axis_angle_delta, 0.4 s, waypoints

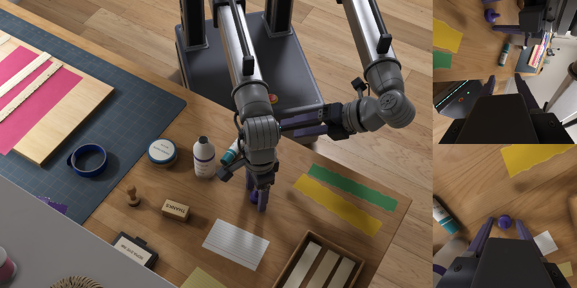R 884 -206 15, 0 0 -100, 98 18 0, 52. L 789 -102 113, -41 -70 -59, -7 -62 78, 44. Camera 1498 -409 1116, -57 11 -81, 21 98 -2

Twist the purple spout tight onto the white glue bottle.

right position: 0.0 0.0 0.0; rotation: -0.04 -0.15 -0.99 0.5; gripper: 0.2
left position: 0.0 0.0 0.0; rotation: 0.83 -0.56 0.05 0.1; gripper: 4.3
